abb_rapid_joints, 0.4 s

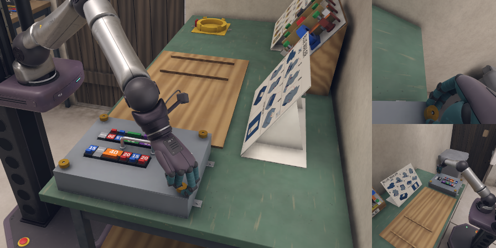R joints 13 57 -36 62 48 35 -26, 681 -344 87, 0 0 -100, 86 -50 0, 17, tips 11 31 124, 24 62 125, 6 63 125, -10 42 56, -22 41 51. Torso joints 671. Base. Camera 844 -919 672, -21 80 -56, 96 26 1
MoveAbsJ [12.6,56.7,-35.5,62.4,47.9,34.9,-26.4], vmax, fine, tool0;
g_MoveTo 16.7;
Set_thumb [11.1,30.7,123.5];
Set_index [24.4,61.6,124.8];
Set_middle [6.1,63.3,125.0];
Set_ring [-9.8,42.0,56.2];
Set_little [-22.0,41.5,51.0];
Set_torso [670.8];
Set_base [0.0,0.0,0.0];

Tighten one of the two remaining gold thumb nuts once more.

MoveAbsJ [1.0,64.4,-55.1,60.1,41.5,40.4,12.5], vmax, fine, tool0;
g_MoveTo 1.4;
Set_thumb [20.5,61.4,110.6];
Set_index [21.0,47.3,119.3];
Set_middle [5.3,47.0,117.7];
Set_ring [-9.8,43.0,55.7];
Set_little [-21.6,41.5,50.9];
Set_base [-0.1,0.0,0.0];
